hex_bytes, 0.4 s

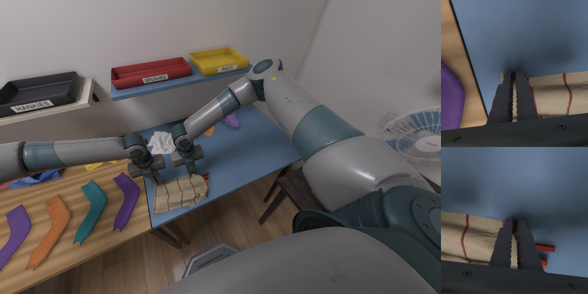R -139 639 381, 0 100 1, 92 0 39, 8. L -291 638 328, 1 100 0, 92 -1 39, 6. Base. Head -23 49. Camera 652, 0 76 65, 100 0 0

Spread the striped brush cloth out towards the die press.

800800800800800800F1D800800800800800800F1A800800800800800
